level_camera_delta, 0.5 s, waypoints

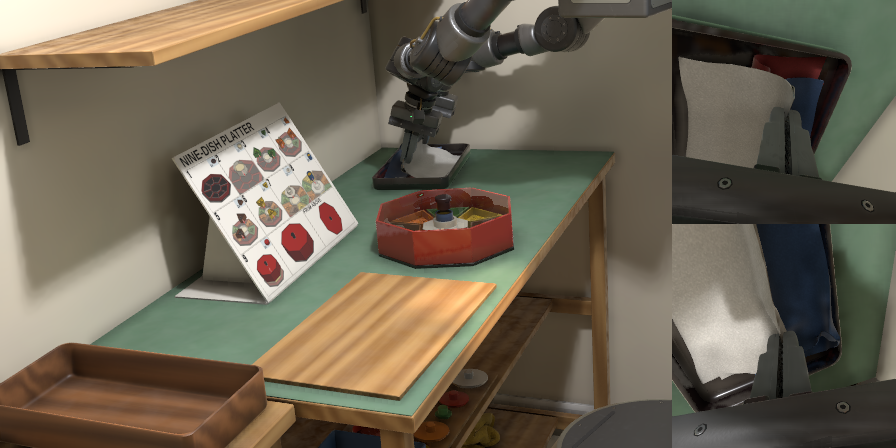R 152 631 2517, -30 95 10, -90 -31 29, 2. L 100 630 2353, -28 95 15, -91 -31 28, 2. Base. Camera 695, -3 31 95, 99 10 0

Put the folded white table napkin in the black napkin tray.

R487515504500500500498 L488515504500500500503 B500500500
